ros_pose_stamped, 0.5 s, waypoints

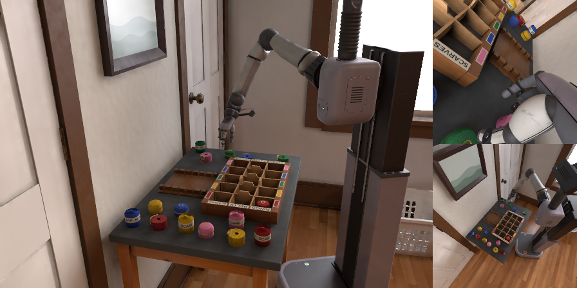R 406 -330 90, 1 0 -100, 67 74 1, 37, tips 13 5 105, 13 73 106, 5 37 62, -9 34 55. Base. Camera 659 1192 679, -12 -92 -36, -99 14 -2
pose: {position: {x: 0.4063, y: -0.3299, z: 0.0897}, orientation: {x: 0.358, y: 0.934, z: 0.004, w: 0.005}}
gripper: {position: 0.0370}
thumb: {thumb_x: 0.0126, thumb_y: 0.0054, thumb_z: 0.1045}
index: {index_x: 0.0128, index_y: 0.0734, index_z: 0.1056}
middle: {middle_x: 0.0052, middle_y: 0.0367, middle_z: 0.0622}
ring: {ring_x: -0.0086, ring_y: 0.0341, ring_z: 0.0551}
base: {forward: 0.0000, left: 0.0000, turn_left: 0.000}

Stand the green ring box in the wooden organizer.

pose: {position: {x: 0.3869, y: -0.3665, z: 0.0888}, orientation: {x: 0.338, y: 0.941, z: 0.001, w: 0.000}}
gripper: {position: 0.0376}
thumb: {thumb_x: 0.0125, thumb_y: 0.0055, thumb_z: 0.1045}
index: {index_x: 0.0128, index_y: 0.0736, index_z: 0.1056}
middle: {middle_x: 0.0052, middle_y: 0.0367, middle_z: 0.0623}
ring: {ring_x: -0.0086, ring_y: 0.0337, ring_z: 0.0544}
base: {forward: -0.0001, left: 0.0001, turn_left: 0.000}
